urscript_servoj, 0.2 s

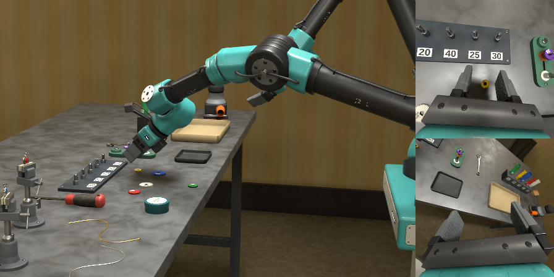R joints 1 17 130 33 -37 95, 559 -347 211, 85 -18 -49, 19 -77 61, 94. L joints -16 72 52 125 -25 45, 866 -81 55, 70 -9 -71, -13 -99 0, 47. Camera 330 1778 550, 17 -96 -23, -98 -17 1
servoj([0.0152, 0.2997, 2.2687, 0.5724, -0.6374, 1.6631]) # right
rq_move(0) # right
servoj([-0.2831, 1.2546, 0.9000, 2.1770, -0.4377, 0.7938]) # left
rq_move(127) # left

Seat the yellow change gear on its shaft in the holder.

servoj([-0.2988, 1.2528, 0.9293, 2.0588, -0.4030, 0.9177]) # left
rq_move(154) # left
